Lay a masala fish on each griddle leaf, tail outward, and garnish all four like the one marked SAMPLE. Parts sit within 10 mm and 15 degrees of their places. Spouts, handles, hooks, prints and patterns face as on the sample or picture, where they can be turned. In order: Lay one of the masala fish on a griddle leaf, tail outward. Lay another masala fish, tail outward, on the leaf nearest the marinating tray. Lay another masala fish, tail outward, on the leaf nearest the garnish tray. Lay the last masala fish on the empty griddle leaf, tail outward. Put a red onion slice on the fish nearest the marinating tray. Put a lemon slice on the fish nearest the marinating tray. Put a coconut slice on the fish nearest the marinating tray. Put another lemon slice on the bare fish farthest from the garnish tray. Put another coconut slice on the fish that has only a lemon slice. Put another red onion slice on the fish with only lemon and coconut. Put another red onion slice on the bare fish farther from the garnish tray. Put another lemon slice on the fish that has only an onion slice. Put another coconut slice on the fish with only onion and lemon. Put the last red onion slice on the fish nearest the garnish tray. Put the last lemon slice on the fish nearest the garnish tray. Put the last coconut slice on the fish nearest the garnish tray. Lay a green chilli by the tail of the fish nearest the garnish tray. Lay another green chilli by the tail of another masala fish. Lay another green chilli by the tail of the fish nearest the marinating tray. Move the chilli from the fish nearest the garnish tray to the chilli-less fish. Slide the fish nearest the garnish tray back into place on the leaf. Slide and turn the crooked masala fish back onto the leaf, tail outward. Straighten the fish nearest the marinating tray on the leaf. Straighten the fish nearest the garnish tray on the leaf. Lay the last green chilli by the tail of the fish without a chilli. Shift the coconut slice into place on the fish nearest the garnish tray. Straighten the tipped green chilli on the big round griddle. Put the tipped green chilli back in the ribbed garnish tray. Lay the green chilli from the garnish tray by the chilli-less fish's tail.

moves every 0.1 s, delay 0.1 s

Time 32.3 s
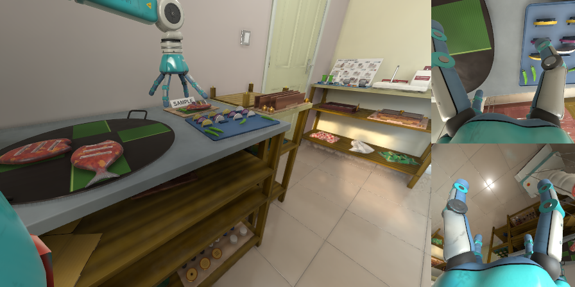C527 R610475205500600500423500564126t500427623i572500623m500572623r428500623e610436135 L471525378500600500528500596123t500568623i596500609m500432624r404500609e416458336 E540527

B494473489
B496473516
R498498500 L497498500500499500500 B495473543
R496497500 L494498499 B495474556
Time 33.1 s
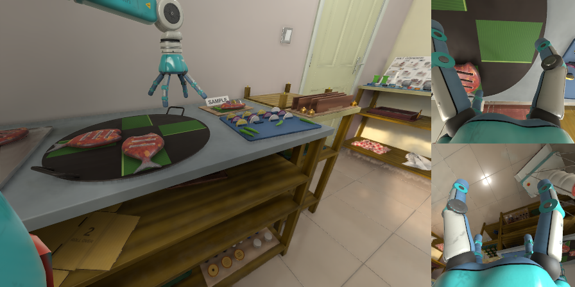C527 R610475205500600499423500564126t500427623i572500623m500572623r428500623e609435135 L470525378500600500527500596123t500568623i596500608m500432624r404500609e414458334 E540527

B496485540
B496486529
B497487517
R498499498 L500498500
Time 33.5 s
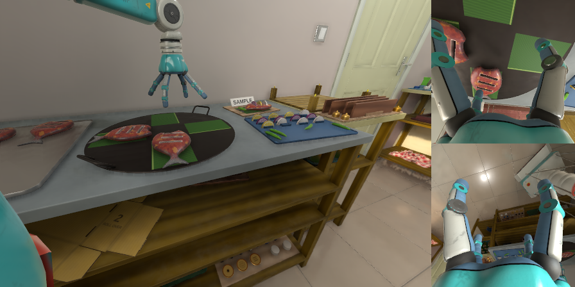C527 R610475205500600499423500564126t500427623i572500623m500572623r428500623e609435134 L470525378500600500527500596123t500568623i596500608m500432624r404500609e415458335 E540527

L501498500
hold
R500498500
hold
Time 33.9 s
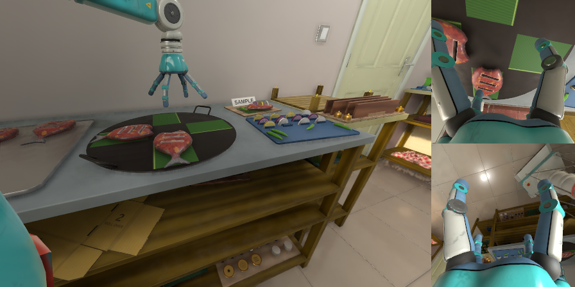C527 R609475205500600499423500564126t500427623i572500623m500572623r428500623e609435134 L471525378500600500528500596123t500568623i596500608m500432624r404500609e414458334 E540527

hold
hold
L489500499 B500500500
L477501499
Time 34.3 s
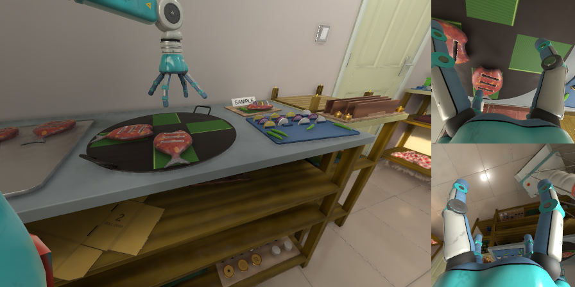C527 R610475205500600499423500564126t500427623i572500623m500572623r428500623e609435134 L470525378500600500528500596123t500568623i596500608m500432624r404500609e414458334 E540527

L466503499
L455503498
L446504497
L441506498
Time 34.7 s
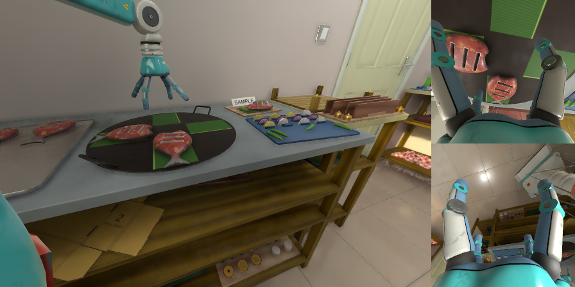C527 R609475205500600499423500564126t500427623i572500623m500572623r428500623e609435135 L450527378500600500527500596123t500568623i596500608m500432624r404500609e402455327 E540527

L439506499
L439506498
L439506498500502500500
L439506498500505500500
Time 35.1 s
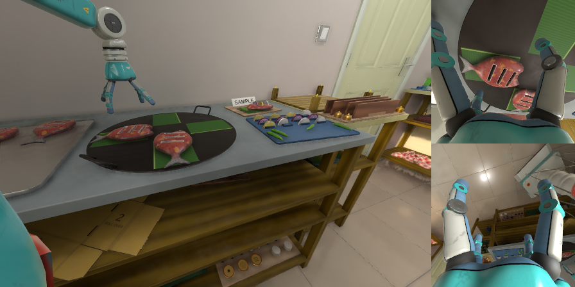C527 R610475205500600499423500564126t500427623i572500623m500572623r428500623e609435134 L423530377500600500529500596123t500568623i596500608m500432624r404500609e391451317 E540527

L439506498500515500500
L439506498500525500500
L439505498500530501500
L439505498501531501500
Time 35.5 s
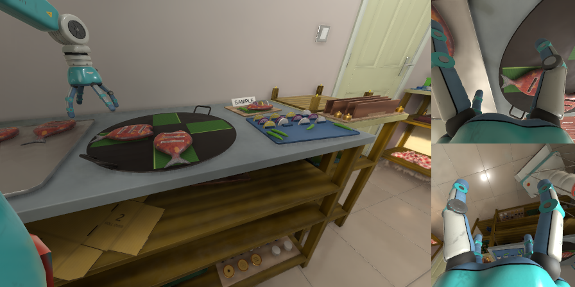C527 R610475205500600499423500564126t500427623i572500623m500572623r428500623e609435134 L399533377500600500552500585123t500568623i596500608m500432624r404500609e387449313 E540527

L440506498500532500500
L441506498500531500500
L448507499500527500500
L458508499501523501500
